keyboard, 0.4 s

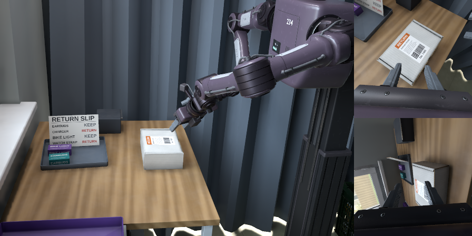R 77 623 1588, -88 47 -13, 46 89 7, 50. L 41 621 1391, -40 78 49, 78 0 63, 50. Base. Camera 792, 2 39 92, 100 -6 0

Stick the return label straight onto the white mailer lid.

esc
